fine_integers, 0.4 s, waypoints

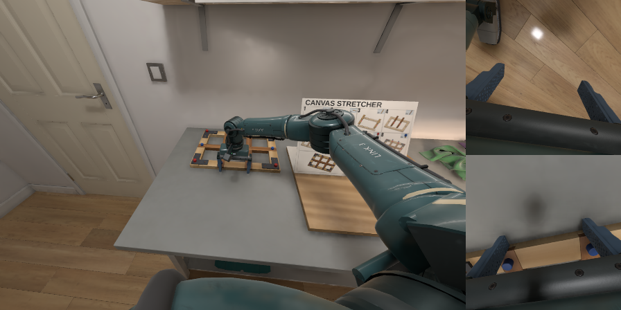R 583 -208 847, -1 0 -100, 42 91 0, 110. L 21 369 402, 1 -1 -100, -1 100 -1, 110. Base. Head -20 39. Camera 109 -29 1341, 73 -27 -63, -34 -94 0
58325,-20834,84669,-6820,-30583,-43,11000,2060,36943,40218,-158,31342,-119,11000,0,0,0,-3495,6846

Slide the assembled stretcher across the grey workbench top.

61384,-22191,84613,-6848,-30653,-26,11000,2064,36940,40223,-158,31346,-116,11000,8,-17,-2,-3470,6856
